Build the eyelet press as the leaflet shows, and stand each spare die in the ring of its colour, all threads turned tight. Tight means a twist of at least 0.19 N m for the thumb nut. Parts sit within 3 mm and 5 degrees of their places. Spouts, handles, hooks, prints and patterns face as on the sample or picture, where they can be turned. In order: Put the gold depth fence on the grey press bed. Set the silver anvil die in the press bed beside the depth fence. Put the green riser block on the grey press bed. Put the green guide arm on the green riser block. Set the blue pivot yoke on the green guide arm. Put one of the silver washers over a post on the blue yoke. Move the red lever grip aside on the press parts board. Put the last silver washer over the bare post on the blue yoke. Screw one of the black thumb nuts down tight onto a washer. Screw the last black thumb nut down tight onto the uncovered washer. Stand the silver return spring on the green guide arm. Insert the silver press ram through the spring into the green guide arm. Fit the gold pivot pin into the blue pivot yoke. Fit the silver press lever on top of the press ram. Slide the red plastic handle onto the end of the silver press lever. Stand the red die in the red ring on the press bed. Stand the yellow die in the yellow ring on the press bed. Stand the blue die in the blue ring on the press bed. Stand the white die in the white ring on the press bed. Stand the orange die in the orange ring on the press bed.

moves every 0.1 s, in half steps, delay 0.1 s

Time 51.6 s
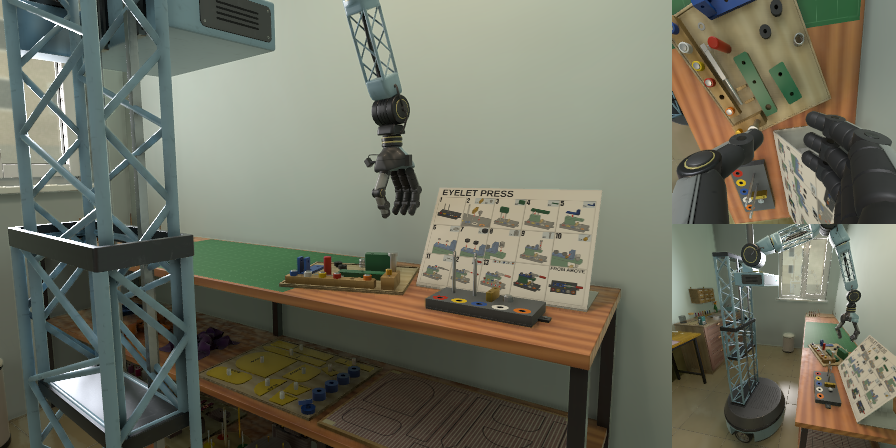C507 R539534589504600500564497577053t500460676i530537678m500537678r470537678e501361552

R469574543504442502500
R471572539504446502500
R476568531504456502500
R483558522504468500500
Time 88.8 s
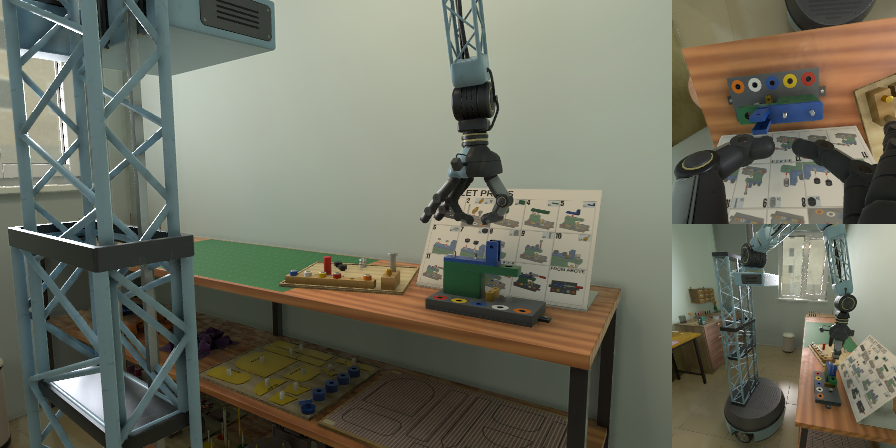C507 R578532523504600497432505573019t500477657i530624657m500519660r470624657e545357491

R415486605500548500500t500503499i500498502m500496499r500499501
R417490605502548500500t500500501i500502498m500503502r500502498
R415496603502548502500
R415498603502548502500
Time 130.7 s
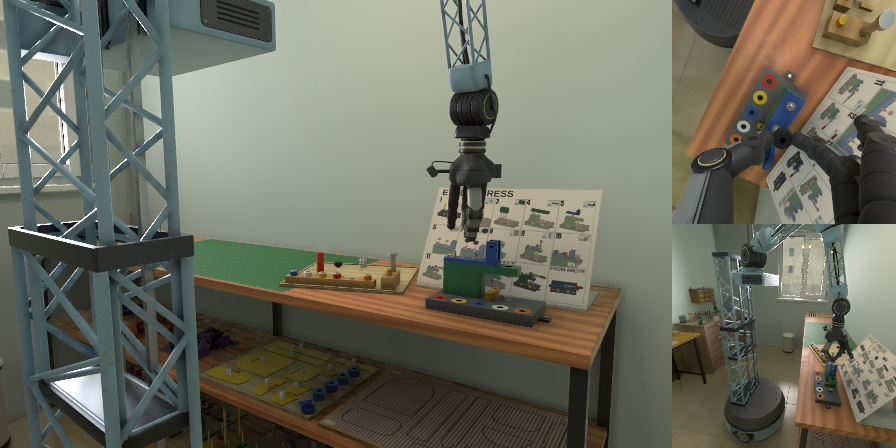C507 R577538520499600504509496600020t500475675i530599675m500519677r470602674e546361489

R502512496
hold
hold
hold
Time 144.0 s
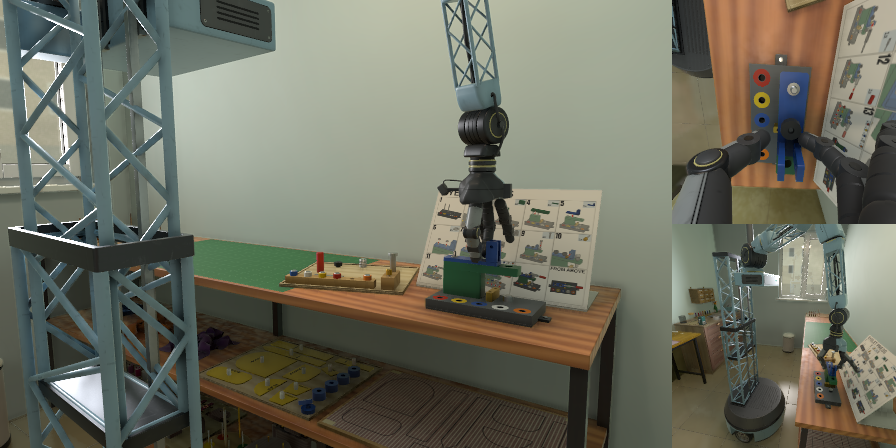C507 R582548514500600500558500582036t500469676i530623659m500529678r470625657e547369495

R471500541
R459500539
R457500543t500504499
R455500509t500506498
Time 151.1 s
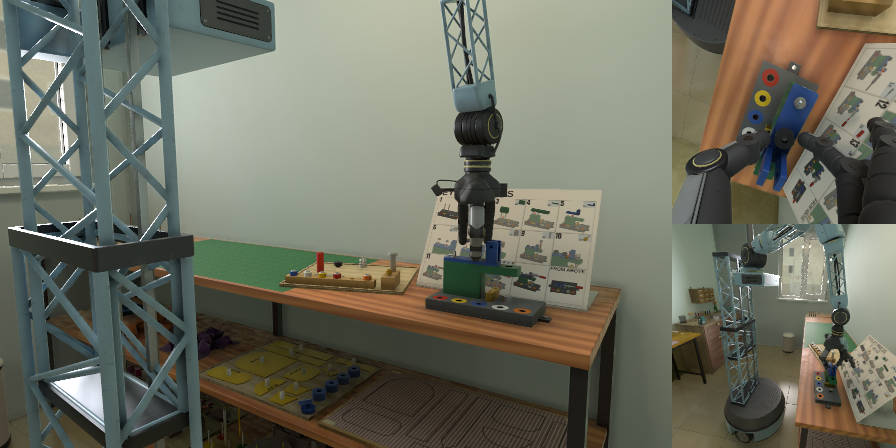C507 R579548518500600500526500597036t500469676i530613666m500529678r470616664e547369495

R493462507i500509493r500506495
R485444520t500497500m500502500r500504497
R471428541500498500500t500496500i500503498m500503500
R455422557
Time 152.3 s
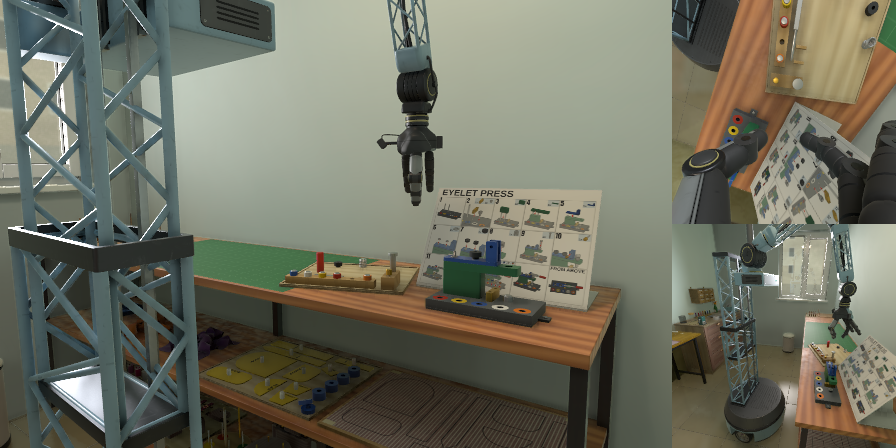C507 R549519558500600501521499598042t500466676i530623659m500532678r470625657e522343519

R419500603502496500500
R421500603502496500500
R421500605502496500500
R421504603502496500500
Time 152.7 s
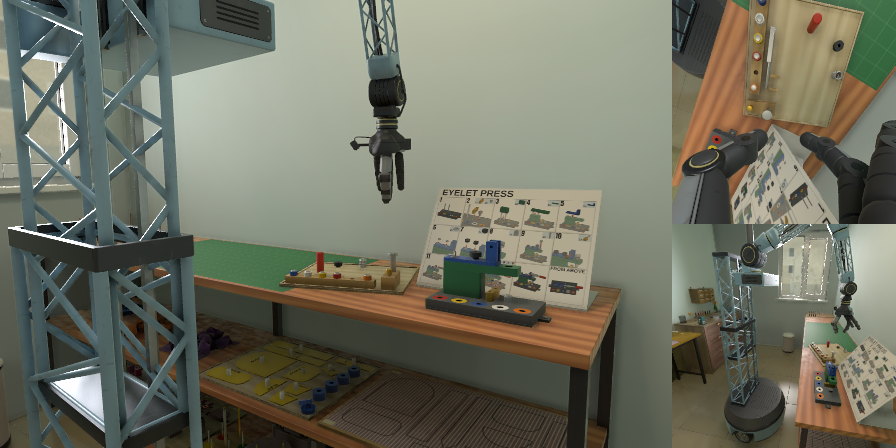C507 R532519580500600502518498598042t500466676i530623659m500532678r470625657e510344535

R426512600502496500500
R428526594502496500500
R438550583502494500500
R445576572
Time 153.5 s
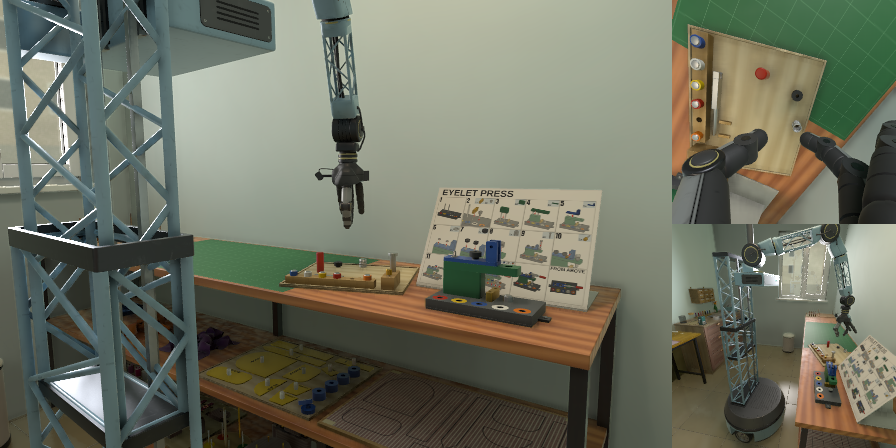C507 R505547616500600502512498599042t500466676i530623659m500532678r470625657e490375563

R469602543504496500500
R478584532
R488560517
R495536505
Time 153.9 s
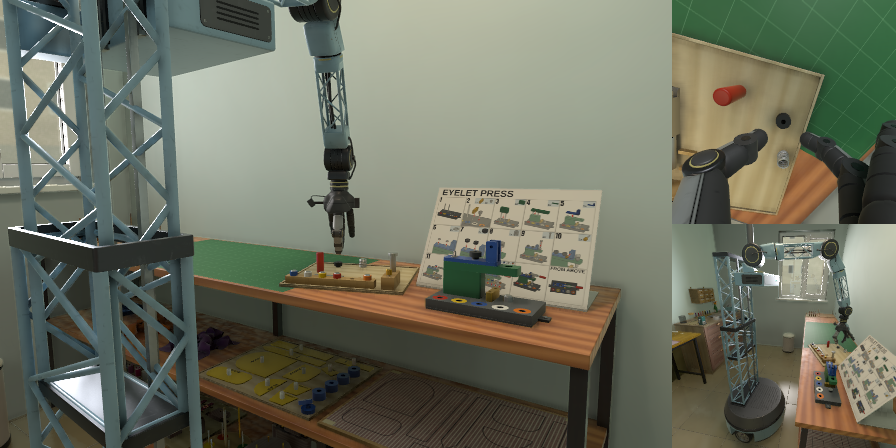C507 R500565623499600503510497599042t500466676i530623659m500532678r470625657e486393568

R500514500
hold
hold
hold
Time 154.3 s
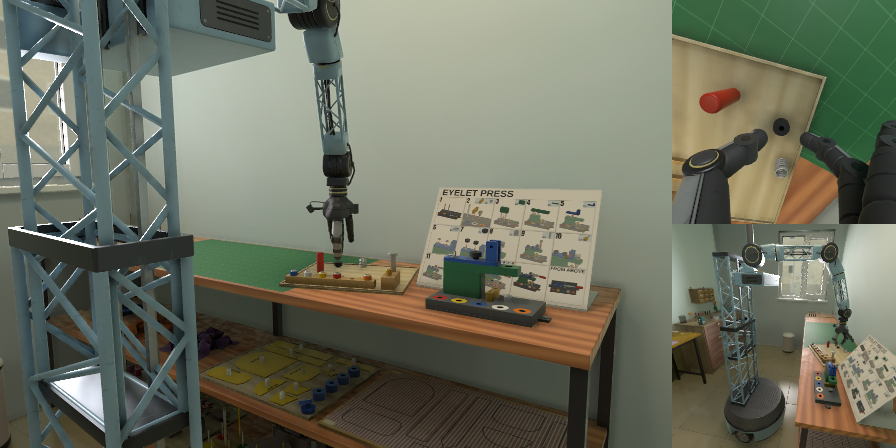C507 R500567623500600504510497599042t500466676i530623659m500532678r470625657e486395568

R500506498
R498514498500498498500
R498524498
R496530498
R498528498
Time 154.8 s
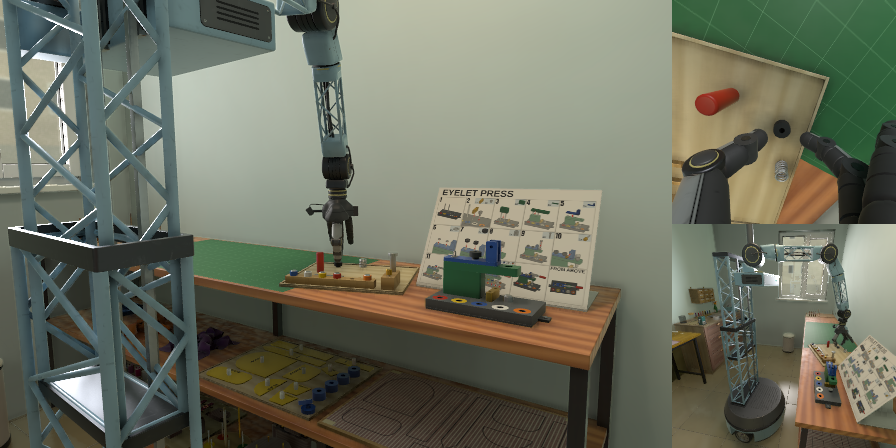C507 R499570623500600504509496600042t500466676i530623659m500532678r470625657e486399569

R500516500t500501500i500502498m500498500
R500506500t500505500m500495500
R498504498m500495500
Ri500502498m500495500
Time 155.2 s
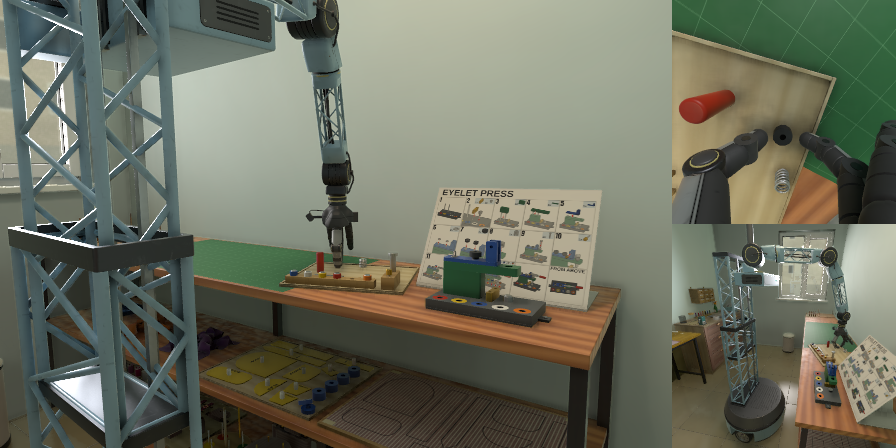C507 R499574622500600504509496600040t500467676i530623659m500530678r470625657e485401569

R500502500t500504500m500495500
R500502500t500504500m500495500
Rt500504500m500495500
R500502500t500504500m500495500
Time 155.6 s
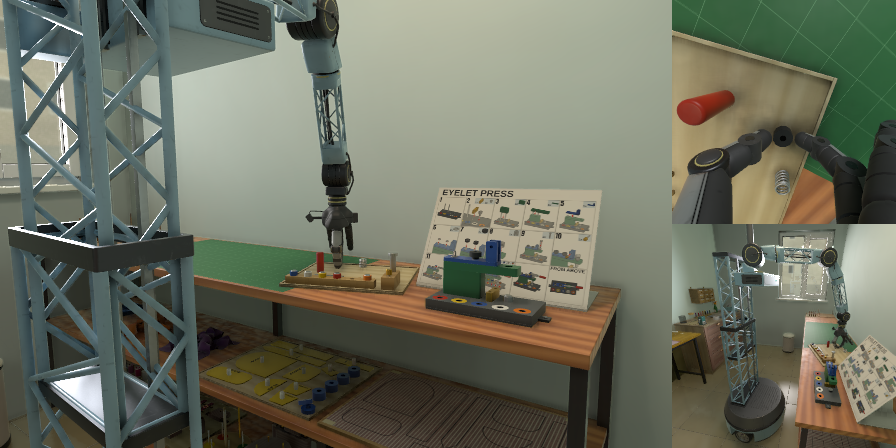C507 R499574622500600504509496600027t500473676i530622660m500523678r470625657e485402569

Rt500504500m500495500
Rt500503499i500502498m500494498r500498502
Rt500507498i500499501m500488495r500493506
Rt500511496i500495504m500482492
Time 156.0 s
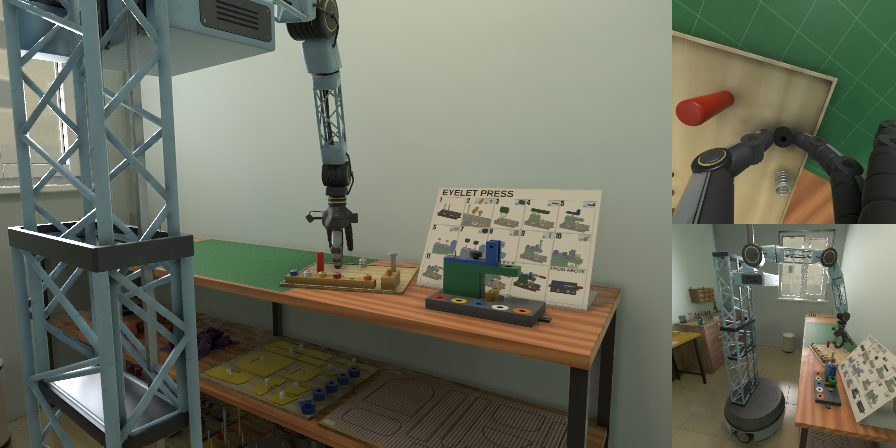C507 R499574622500600504509496600023t500474676i530621661m500521678r470623659e485402569

Ri500492506m500483493r500493506
R500496500t500512496i500491507m500483494r500492506
R500488500i500492506r500492506
R505474493i500492505r500492506
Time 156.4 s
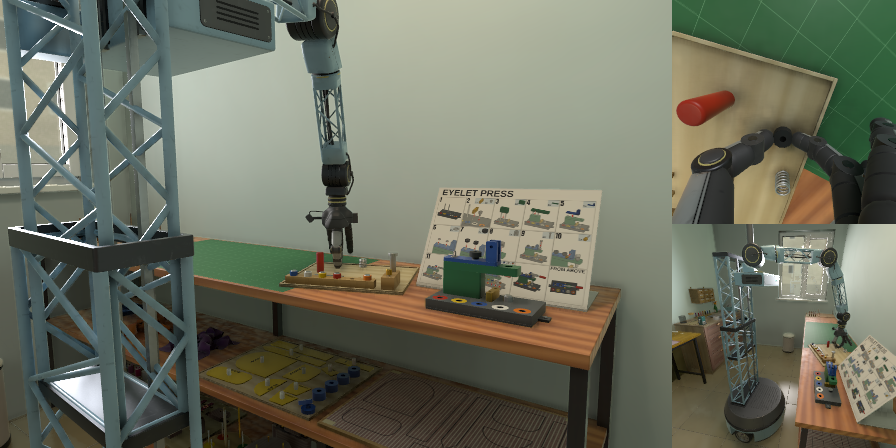C507 R499574622500600504509496600021t500475675i530612668m500520678r470613666e485401569

R515460480i500496502r500492505
R531450457
R548446435i500495503r500497502
R562446417500498502500i500492504r500495503
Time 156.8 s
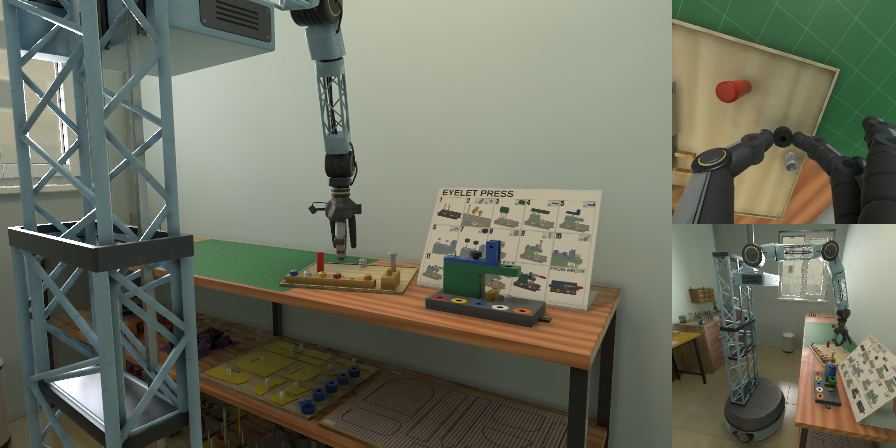C507 R505564614501600504509496600021t500475675i530607670m500520678r470606671e491389565

R570448404
R575450398r500498501
R575450398498498500500i500495502r500499500
R575450398
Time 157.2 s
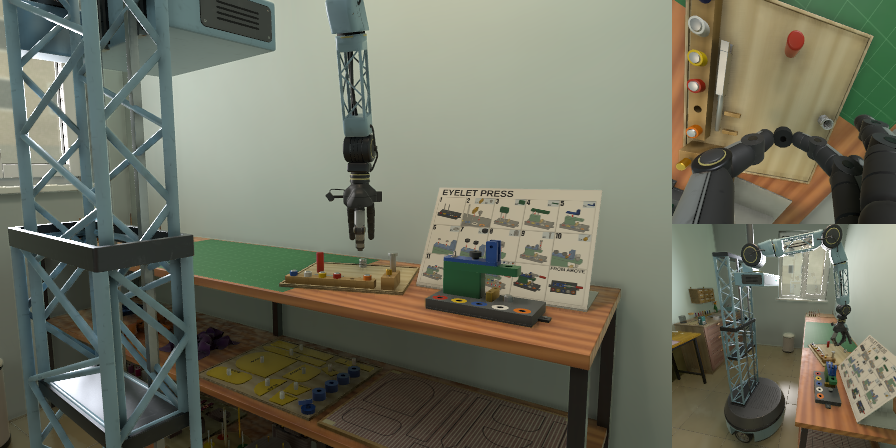C507 R518555596500600505508495600021t500475675i530599674m500520678r470602673e502378557

R573452396i500496502r500498501
R575452396r500496502
R575452396
R575450398498498500500
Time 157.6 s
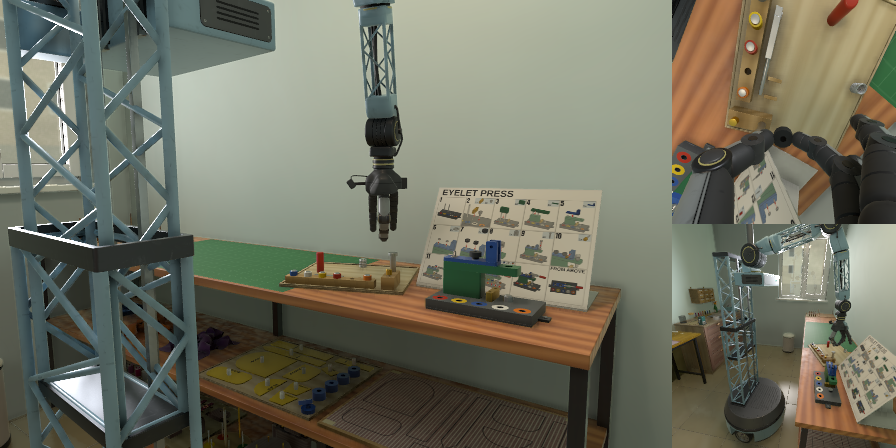C507 R534544575500600504507496600021t500475675i530595676m500520678r470600674e515366542

R573450398
R573450398r500498501
R575452396
R575452398500498500500
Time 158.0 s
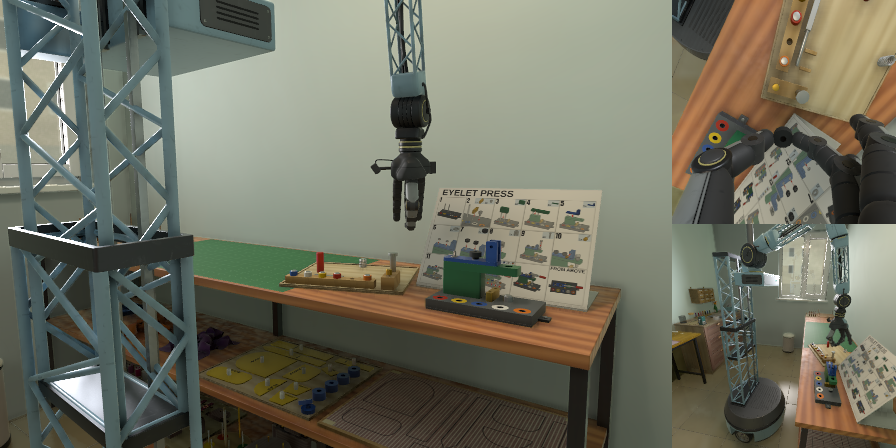C507 R551532551501600504506496600021t500475675i530594676m500520678r470597676e529353518

R573452398
R568462405
R558480418498500502500
R544510439498498502500
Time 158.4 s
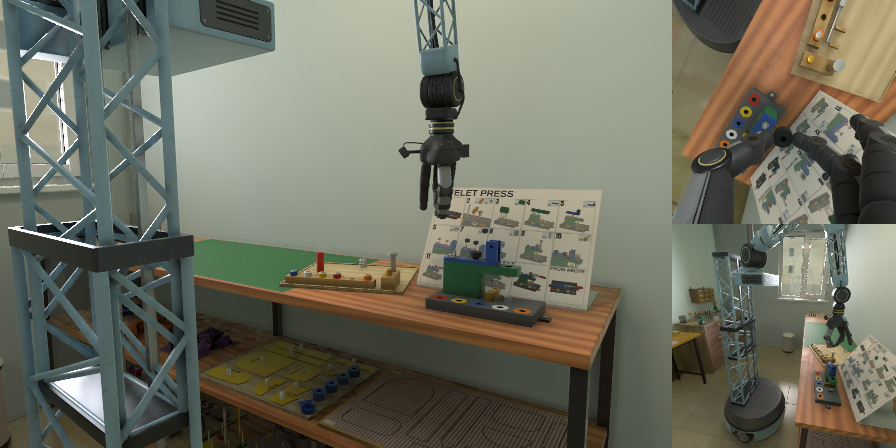C507 R565525531500600504505496600021t500475675i530594676m500520678r470597676e537347498

R529540463
R514564484
R504572496
R500562500
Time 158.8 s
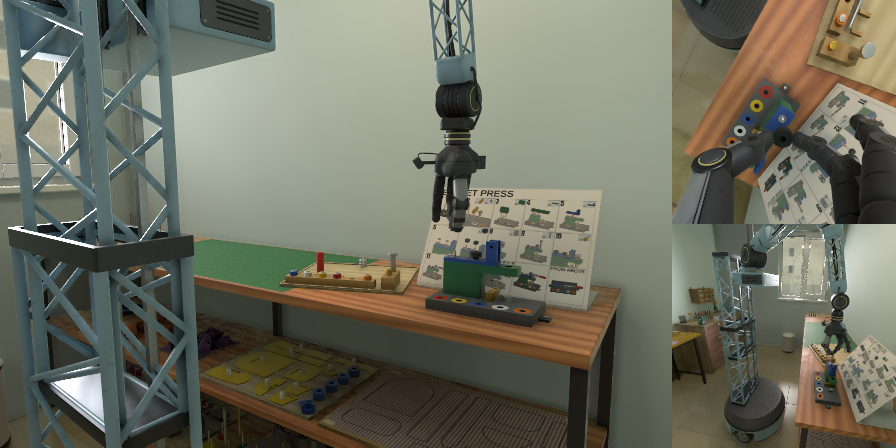C507 R569534526500600504504496600021t500475675i530594676m500520678r470597676e542354494

R500542500
R500522500
R498508500500500498500
hold
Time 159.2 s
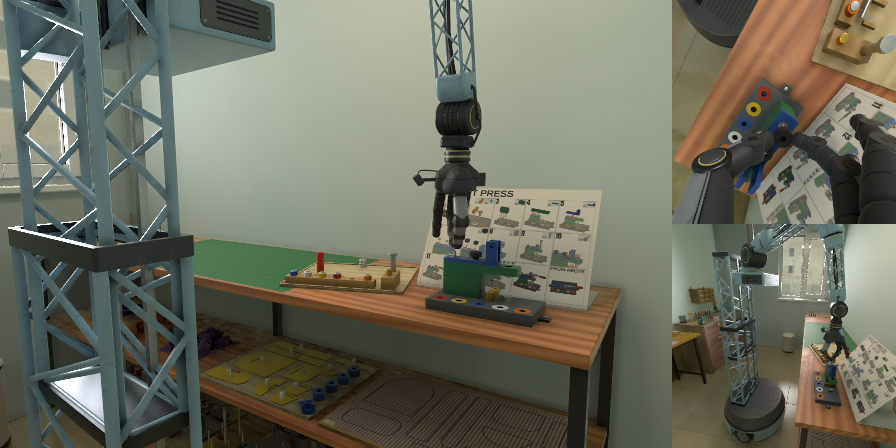C507 R569542526500600503505497600021t500475675i530594676m500520678r470597676e544362498

hold
R500500500
hold
hold
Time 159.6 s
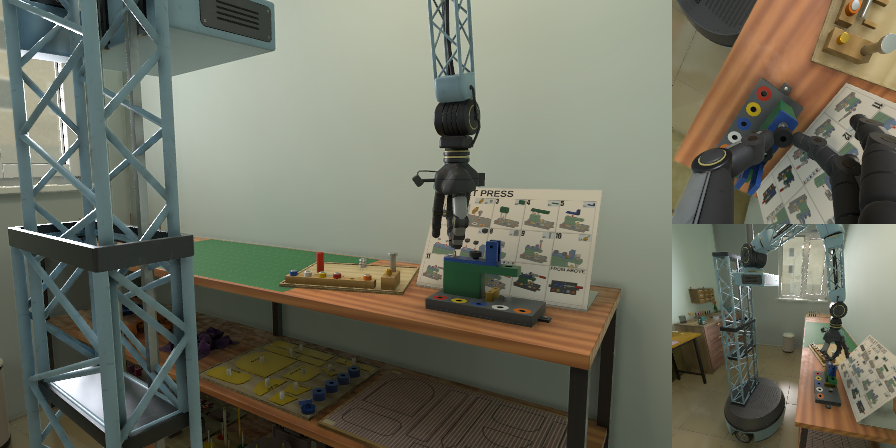C507 R569542526501600503505497600021t500475675i530594676m500520678r470597676e544362498

R500502500
hold
hold
hold
hold
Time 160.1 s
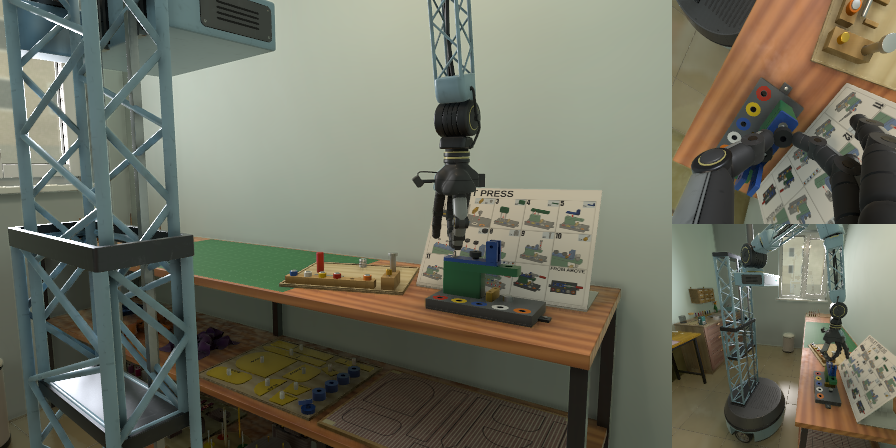C507 R569542526501600503504497600021t500475675i530594676m500520678r470597676e544363498

R500502500
R500504500500500502500
R498508500
R500510500
R500510500
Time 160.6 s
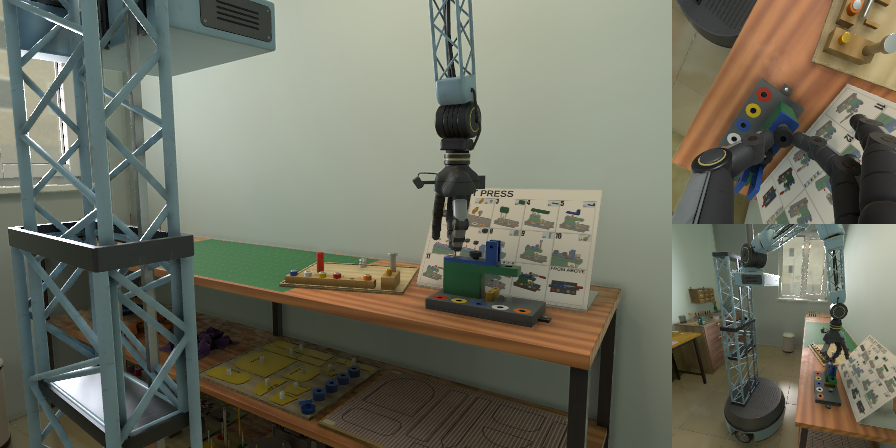C507 R569544526500600503505497600021t500475675i530594676m500520678r470597676e545364497

R500510502
R500510500
R500510500
hold
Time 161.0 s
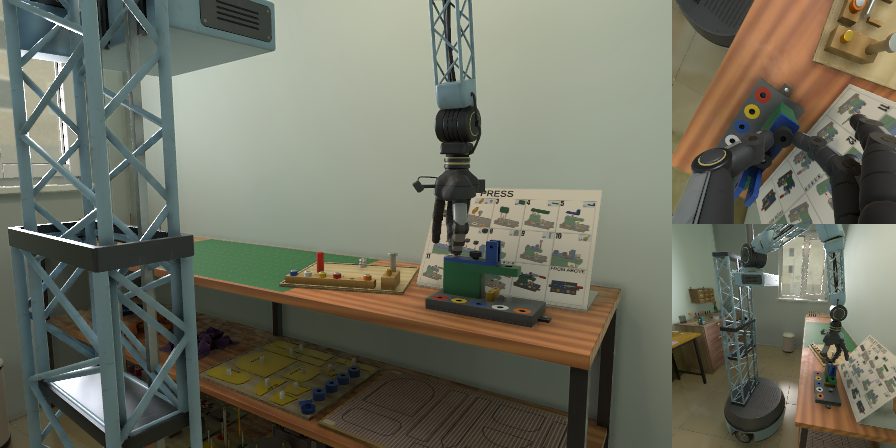C507 R569546526500600503505497600021t500475675i530594676m500520678r470597676e545366498

hold
hold
hold
R500500500500520500500
R500500500500540500500
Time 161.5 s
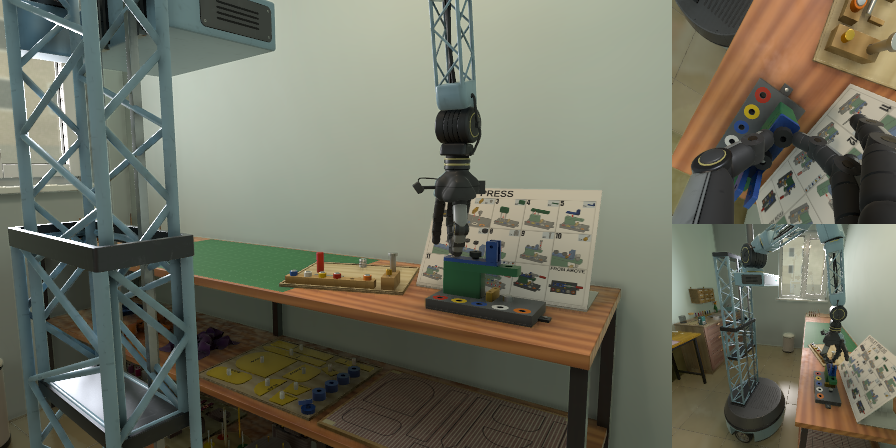C507 R569546526500600503506497600021t500475675i530594676m500520678r470597676e545366498

R500500500500554500500
R500500500500558500500
R500498500500556500500
R500498502500548500500t500509497m500488496
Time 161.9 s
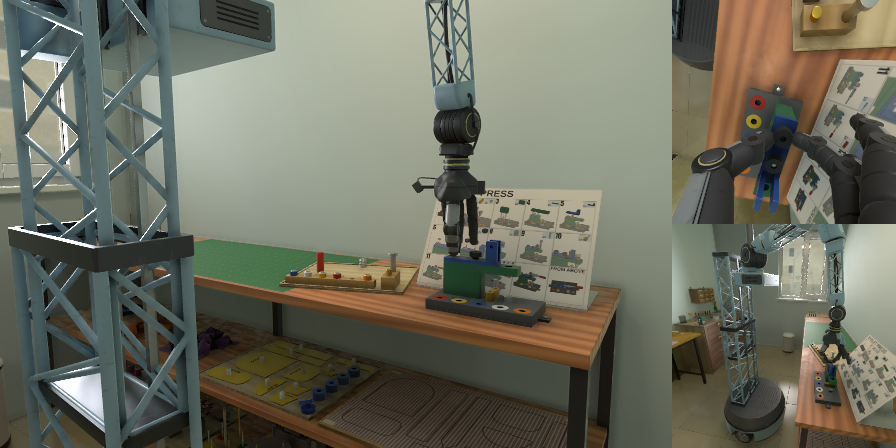C507 R569546526501600503548497588021t500475675i530594676m500520678r470597676e543366503

R498500502496528502500t500503499m500496499
R496502500494510503500t500499500m500501500
R487506494
R480506485t500499500
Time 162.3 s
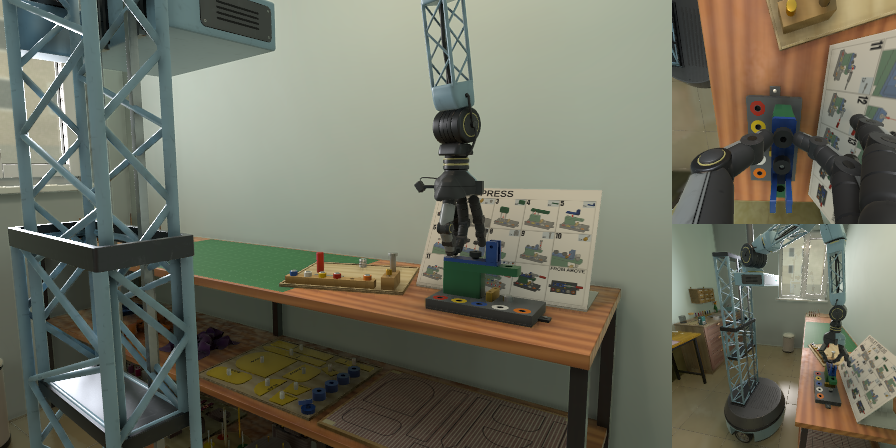C507 R568547525500600500559500581025t500474676i530594676m500523678r470597676e541366507

R497506475m500499500
R521504472t500496500m500498499
R535506494t500495500i500510495m500498498r500509495
R532504522t500496500i500519490m500499498r500516490
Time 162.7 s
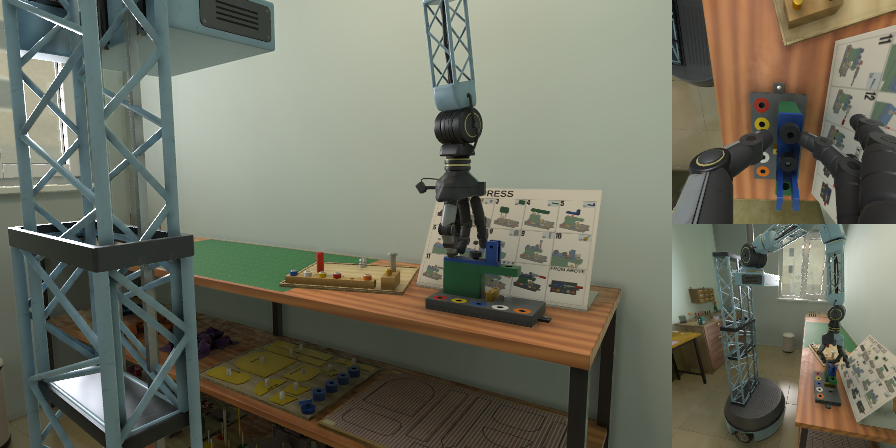C507 R570547522500600500559500581031t500472676i530595676m500527679r470597676e543366505

R503500541t500498500i500523486r500520487
R473498539i500518487m500502500r500516489
R461498540i500511491r500512491
R465500540i500509492m500501501r500508493
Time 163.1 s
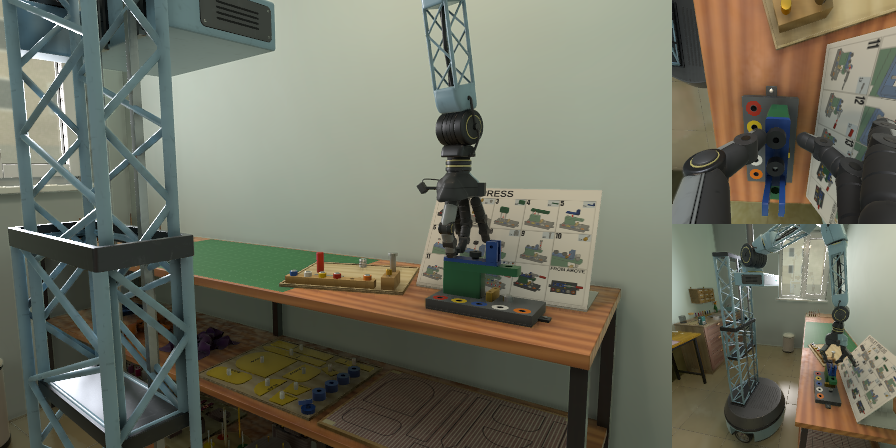C507 R569547528500600500559500581039t500465676i530616664m500528677r470617663e542368507

R460500499t500505499i500509492r500506495
R459500455i500505496
R490498444t500501500i500504496
R527500463i500502498
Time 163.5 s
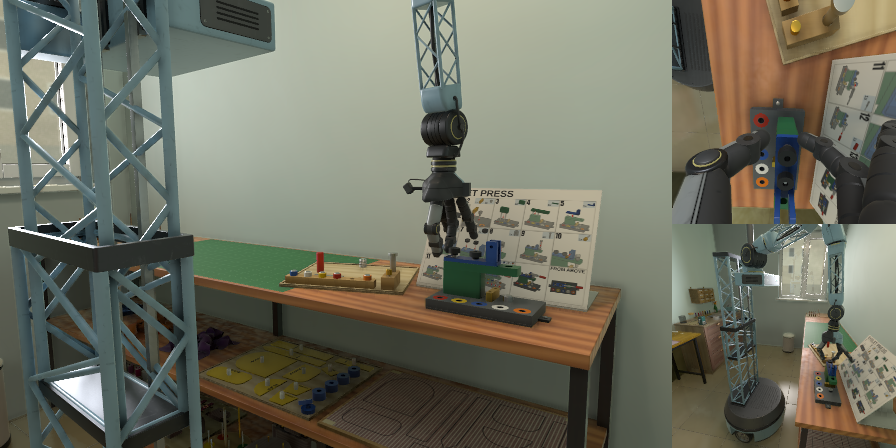C507 R562547525500600500559500581035t500470676i530624658m500528678r470625657e540365510

R545502477
R547502475
R541500497m500496499
R533498526m500496499
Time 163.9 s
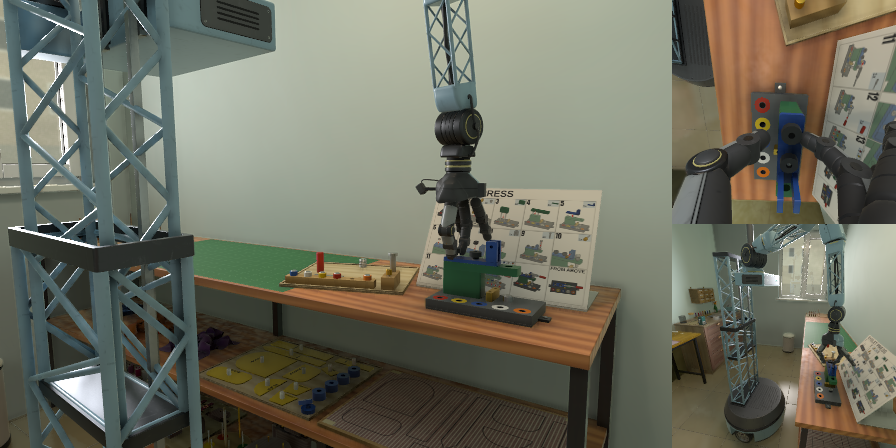C507 R570548522500600500559500581037t500469676i530625657m500530678r470625657e543367504

R503500543m500499500
R473500541
R461498540
R463500540
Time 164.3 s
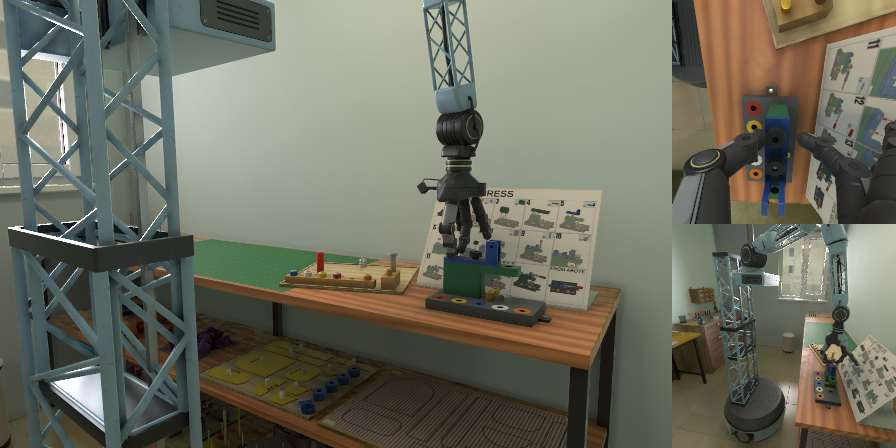C507 R569547529500600500559500581040t500465677i530625657m500528678r470625657e541368509

R460502501t500506499
R459500455
R490498444t500501500
R526498465
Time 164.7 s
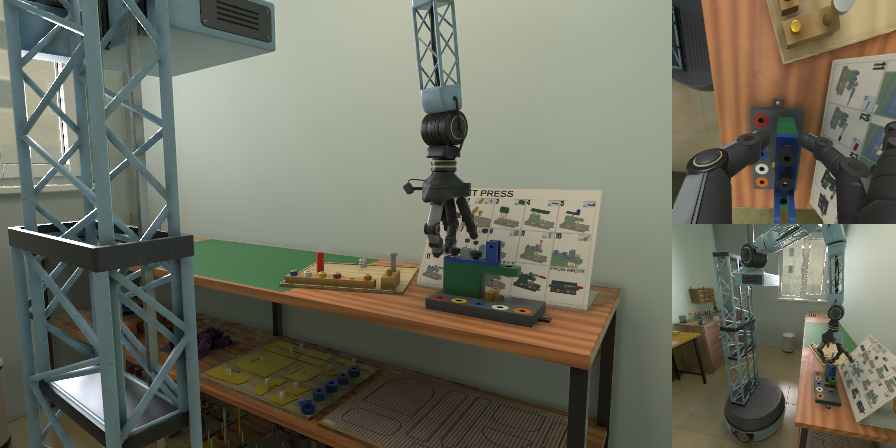C507 R562547526500600500559500581035t500470676i530625657m500528678r470625657e539366511

R545502477
R547502475
R541500495
R533498526m500496499
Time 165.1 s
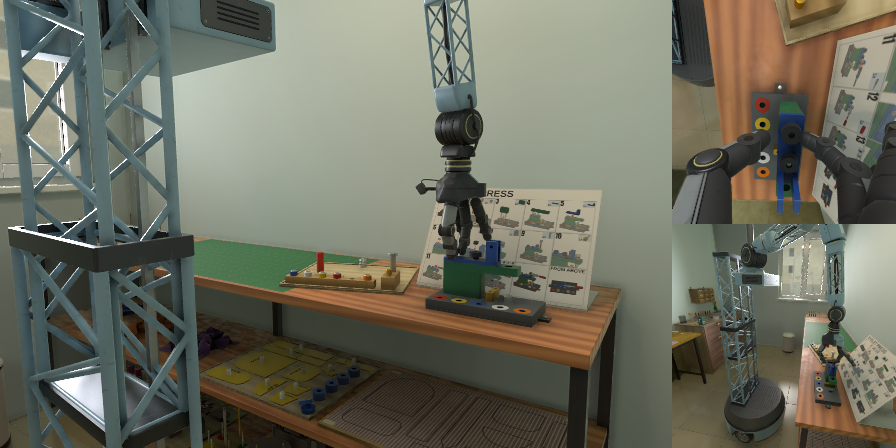C507 R571547522500600500559500581036t500470676i530625657m500529678r470625657e543367504

R503500545m500499500
R473500541
R461500540
R463500540
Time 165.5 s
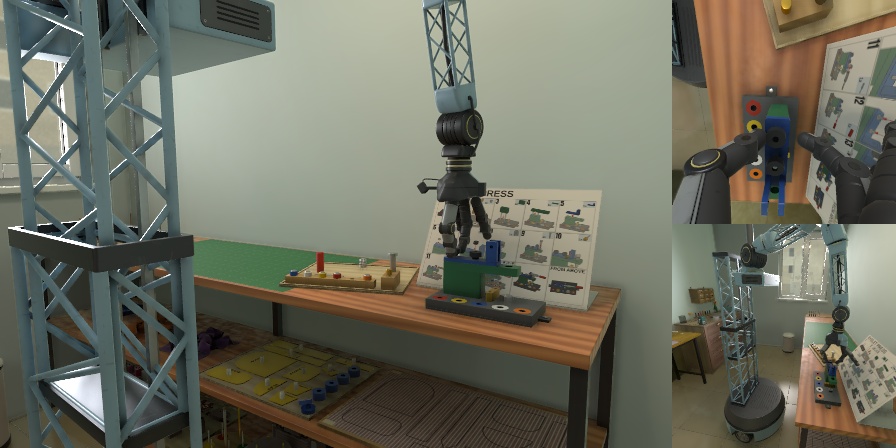C507 R569547529500600500559500581040t500465677i530625657m500528678r470625657e541368509

R460502501t500506499
R459500455
R490498444t500501500
R526498465
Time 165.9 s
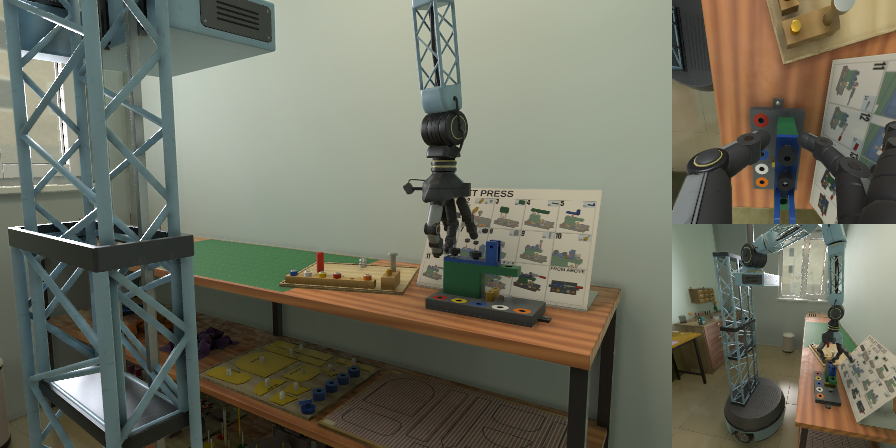C507 R562547525500600500559500581035t500470676i530625657m500528678r470625657e540365510

R545502479
R547502475m500498499
R541500495m500497499
R533498526m500497499
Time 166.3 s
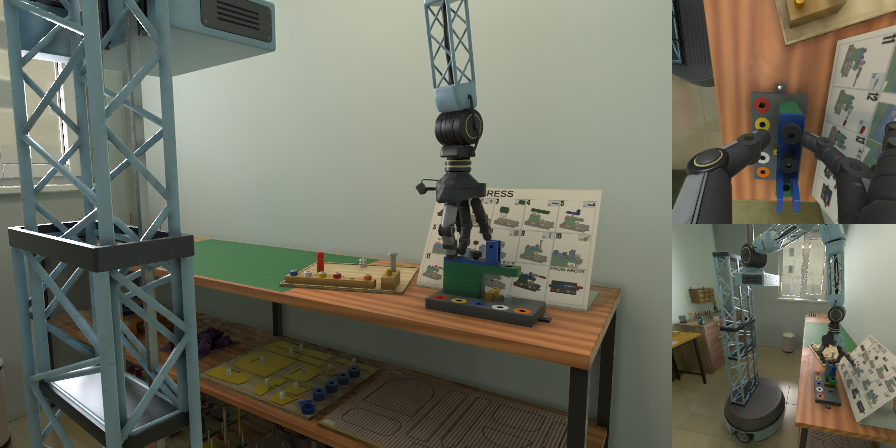C507 R570547522500600500559500581036t500470676i530625657m500530678r470625657e543367504

R503500545
R473502541
R461500540
R463500540t500504499
